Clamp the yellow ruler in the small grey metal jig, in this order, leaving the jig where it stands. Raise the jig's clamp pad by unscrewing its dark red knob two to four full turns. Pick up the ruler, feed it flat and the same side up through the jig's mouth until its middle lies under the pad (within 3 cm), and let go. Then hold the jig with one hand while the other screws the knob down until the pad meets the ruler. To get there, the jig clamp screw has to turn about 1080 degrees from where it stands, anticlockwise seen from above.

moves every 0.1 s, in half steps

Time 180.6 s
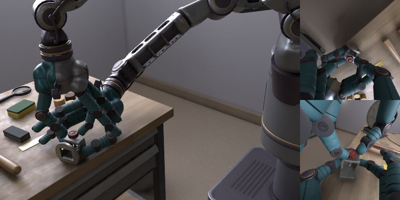C528 R436647453458534416409481538055t500455723i537624732m500539724r463624732e566564560 L435632455500600500400500497030t500529731i537364728m500471734r463361725e527487488

L503496498500610500500i500493495
L503494498500612500500i500493495
L503496500503610500500i500493495
L503496500503608500500m500501500
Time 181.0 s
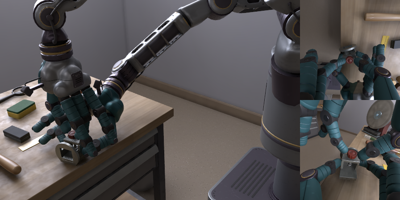C528 R436647453458534416410481538055t500455723i537624732m500539724r463624732e566564560 L435632455500600499423501564030t500530731i537365729m500471734r463361725e529487481

L503496498503588500500
L503494500502546499500i500493496
hold
L504496502i500493495
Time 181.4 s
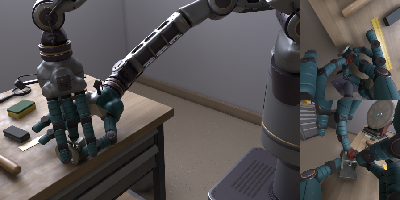C528 R436647453458534416409481538055t500455723i537624732m500539724r463624732e566564560 L435632455500600500465500594030t500530731i537363727m500471734r463361725e530487477

Li500495497
Li500474480r500475481
L503496500501500502500t500497499i500475481m500505499r500479485
Lt500494498i500486490m500510497r500493495
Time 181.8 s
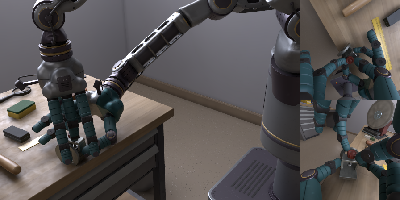C528 R436647453458534416409481538055t500455723i537624732m500539724r463624732e566564560 L435632454500600500463500593030t500530731i537349718m500471734r463348717e530487477

Lt500492498i500505504m500512497r500510508
L504494502500478500500i500510508r500510508
L504494502500436500500t500493498i500510508m500511497r500510507
L504496502500402500500t500492498i500510507m500512496r500508506e485510524
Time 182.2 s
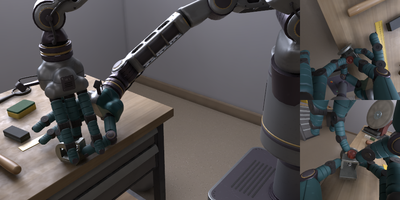C528 R436647453458534416409481538055t500455723i537624732m500539724r463624732e566564560 L435632454500600500453500588027t500528731i537349718m500473734r463351719e529487479

L504496502498390501500i500508505r500508505
L504494502498388501500r500507504
Rt500509497m500486496 L502494503498390501500i500506504r500503502
L502496503499392498500t500494498i500507504m500510497r500503502
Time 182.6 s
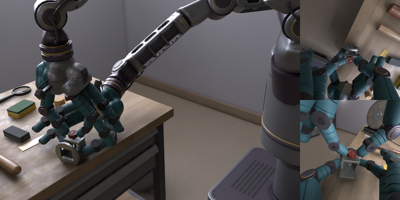C528 R436647453458534416409481538055t500455723i537624732m500539724r463624732e566564560 L436632454500600500404499528026t500528731i537358724m500473734r463361726e528487485

L502496503499426498500t500497499i500502501m500504499r500501500
L502496503499468498500t500501500i500497498m500499500r500499499
L504496502498496501500t500501500
L503496500498508501500t500502500m500498500
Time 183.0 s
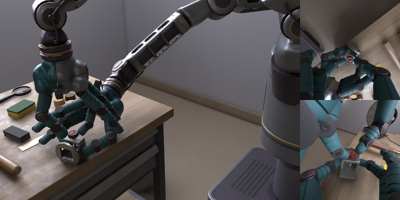C528 R436647453458534416409481538056t500455723i537624732m500539724r463624732e566564560 L435632454500600500401500483029t500529732i537359725m500472734r463361725e527487489

L503496500500542500500t500501500e496510481
L503496500500582500500
L503494498500606500500
L504494499500610500500t500501500i500498499r500498499
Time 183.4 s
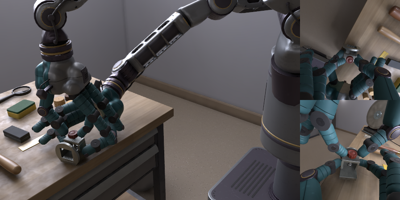C528 R436647453457534416410481538056t500455723i537624732m500539724r463624732e566564560 L435632455500600499406500533031t500530732i537359724m500471734r463360725e528487485

L503496500502610499500i500497498r500497498
L503496500503610500500i500495496r500495497
L503494498503596500500t500498500i500479483m500503500r500477482
L504494499503554500500i500481485m500503499r500480484
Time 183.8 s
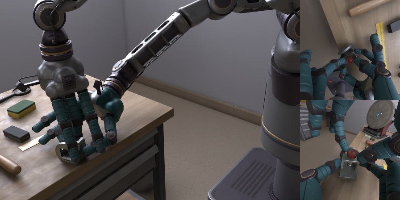C528 R436647453458534416410481538056t500455723i537624732m500539724r463624732e566564560 L435632455500600499450500587032t500531732i537355721m500470734r463355722e530486478

L503496500502516499500t500495499i500492494m500507498r500491493
Lt500493497i500510508m500511496r500508506
L503496500500482500500t500492497i500510508m500512496
L504494502501442502500i500510508r500510508e490508507
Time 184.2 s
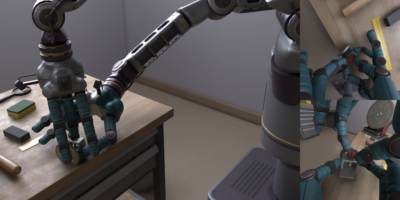C528 R436647453458534416409481538056t500455723i537624732m500539724r463624732e566564560 L435632454500600500461500592026t500528731i537348716m500474733r463347716e529487478

L504494502501406502500i500511507r500511507
L503494500498390501500t500493498i500511507r500511507
L502494503498390501500i500511507r500511507
L502494503498390501500i500511506r500511506
